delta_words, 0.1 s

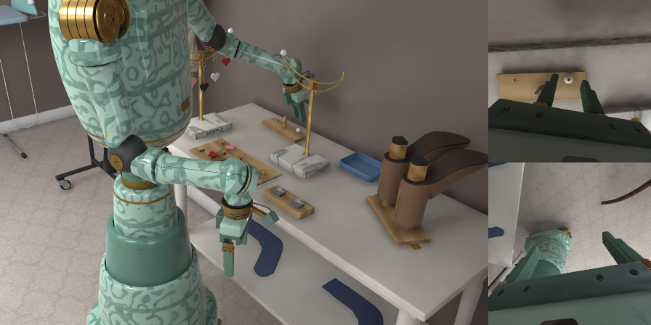R -2 781 957, 0 100 0, -26 0 -97, 110. L 227 802 1796, 26 96 12, 39 1 -92, 40. Base. Camera 881, 1 49 87, 100 -2 0

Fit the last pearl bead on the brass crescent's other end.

R right 0 L down 3 near 1 tipaway 0 B500500500
